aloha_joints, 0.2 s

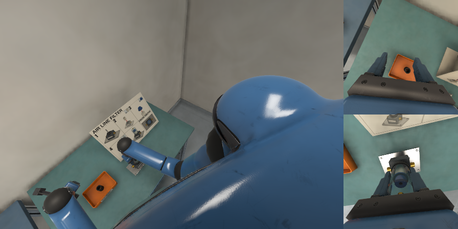R joints -26 6 92 0 -99 -167, 436 -39 941, 0 0 -100, 23 -97 0, 48. L joints 4 -10 122 -12 -85 -157, 461 286 1039, 44 24 -86, 47 -88 0, 69. Torso joints 845. Base. Camera 86 -48 1763, 46 -39 -80, -65 -76 0
[0.063, -0.170, 2.133, -0.210, -1.478, -2.748, 0.73, -0.462, 0.113, 1.609, -0.001, -1.720, -2.912, 0.52, 0.845, 0.000, 0.000, 0.000]

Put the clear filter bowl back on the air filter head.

[0.063, -0.167, 2.128, -0.210, -1.478, -2.748, 0.73, -0.461, 0.118, 1.596, -0.001, -1.711, -2.913, 0.41, 0.845, 0.000, 0.000, 0.000]
